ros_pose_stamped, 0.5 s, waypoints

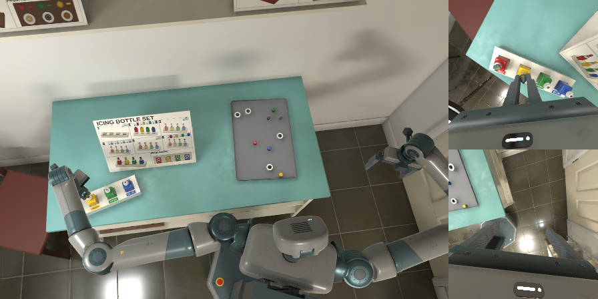R 481 -318 320, 0 0 -100, 0 -100 0, 128. L 91 867 139, -1 0 -100, 94 -34 -1, 17. Base. Camera -121 212 1659, 36 8 -93, 27 -96 2
right_pose: {position: {x: 0.4805, y: -0.3185, z: 0.3201}, orientation: {x: 1.000, y: 0.000, z: -0.001, w: 0.001}}
right_gripper: {position: 0.1280}
left_pose: {position: {x: 0.0912, y: 0.8665, z: 0.1389}, orientation: {x: -0.819, y: -0.574, z: 0.002, w: 0.002}}
left_gripper: {position: 0.0172}
base: {forward: 0.0000, left: 0.0000, turn_left: 0.000}

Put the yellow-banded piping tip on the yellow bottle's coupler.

right_pose: {position: {x: 0.4803, y: -0.3192, z: 0.3200}, orientation: {x: 1.000, y: 0.000, z: -0.001, w: 0.000}}
left_pose: {position: {x: 0.0885, y: 0.8616, z: 0.1149}, orientation: {x: -0.817, y: -0.577, z: -0.002, w: 0.002}}
left_gripper: {position: 0.0002}
base: {forward: 0.0003, left: 0.0000, turn_left: 0.000}
